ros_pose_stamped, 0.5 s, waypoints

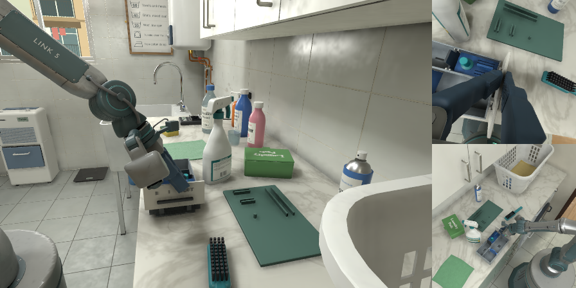R 415 214 86, 51 18 -84, 35 -94 2, 5. Base. Camera 561 -306 395, -11 93 -35, 99 13 2
pose: {position: {x: 0.4155, y: 0.2137, z: 0.0856}, orientation: {x: -0.943, y: -0.174, z: -0.281, w: 0.043}}
gripper: {position: 0.0049}
base: {forward: 0.0000, left: 0.0000, turn_left: 0.000}

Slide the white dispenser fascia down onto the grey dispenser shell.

pose: {position: {x: 0.4152, y: 0.2142, z: 0.0735}, orientation: {x: -0.943, y: -0.174, z: -0.280, w: 0.043}}
gripper: {position: 0.0005}
base: {forward: 0.0000, left: -0.0001, turn_left: 0.000}
